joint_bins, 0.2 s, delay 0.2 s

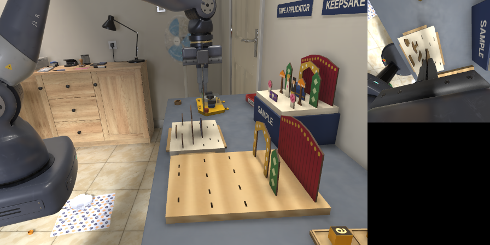R joints -11 40 70 -1 71 -62, 568 91 150, -1 -2 -100, 96 -29 0, 2. Torso joints 462. Base. Camera 312 -594 336, 25 89 -37, 95 -29 -7

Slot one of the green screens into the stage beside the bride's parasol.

125 135 131 128 118 131 0 128 128 128 128
